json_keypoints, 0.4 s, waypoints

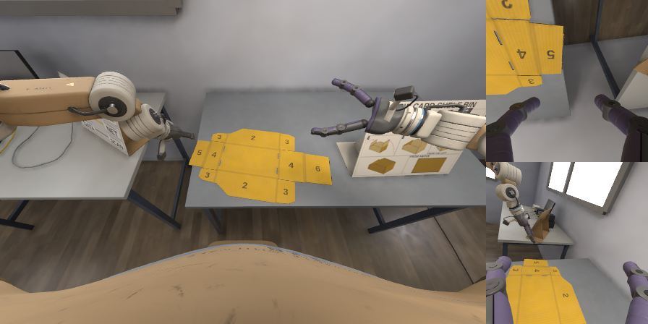R 436 -213 1155, 49 86 -14, 86 -44 26, 126, tips 0 -79 143, 0 80 143. L 503 235 965, 56 1 -83, 5 100 5, 70, tips 0 44 146, 0 -43 147. Base. Head 0 57. Camera 87 -1 1434, 54 0 -84, 0 -100 0
{"right": {"points": [377.1, -316.5, 1172.3, 373.1, -180.8, 1136.0, 498.3, -245.5, 1174.7], "thumb": [0.0, -78.8, 143.4], "index": [0.0, 79.9, 143.4]}, "left": {"points": [436.1, 232.9, 1064.4, 505.8, 279.4, 967.5, 501.0, 189.8, 962.7], "thumb": [0.0, 43.7, 146.3], "index": [0.0, -42.8, 146.9]}, "base": [0.0, 0.0, 0.000], "head": [-0.001, 0.995]}

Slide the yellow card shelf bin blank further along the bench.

{"right": {"points": [406.3, -275.7, 1132.1, 412.9, -157.9, 1062.5, 519.6, -198.7, 1129.0], "thumb": [0.0, -67.8, 146.2], "index": [0.0, 59.1, 146.7]}, "left": {"points": [496.9, 213.8, 995.5, 570.3, 267.0, 904.8, 571.8, 176.9, 898.2], "thumb": [0.0, 43.7, 146.2], "index": [0.0, -43.2, 146.9]}, "base": [-0.2, 0.9, 0.000]}
